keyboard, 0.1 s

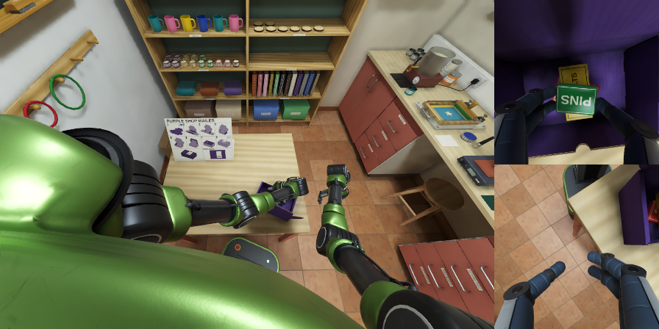R 433 898 275, -20 96 -19, -88 -8 47, 32, tips 0 -25 145, 12 24 147, -12 24 147. L 166 948 314, -11 98 -14, -79 -1 61, 55, tips 0 36 145, 12 -37 147, -12 -37 147. Base. Camera 1812, 0 86 50, 100 0 0

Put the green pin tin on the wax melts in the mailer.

R> x1 L> a1 f1 x15
